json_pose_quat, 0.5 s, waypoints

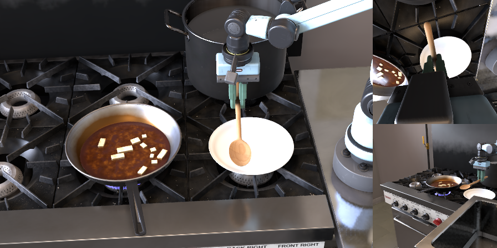R 313 54 1018, -1 0 -100, -86 -51 1, 11. Camera -224 1066 1937, 42 -63 -65, -85 -53 -4
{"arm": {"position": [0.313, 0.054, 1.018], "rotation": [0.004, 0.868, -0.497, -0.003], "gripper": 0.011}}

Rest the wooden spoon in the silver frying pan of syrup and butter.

{"arm": {"position": [0.396, 0.105, 1.027], "rotation": [0.009, 0.759, -0.652, 0.005], "gripper": 0.000}}
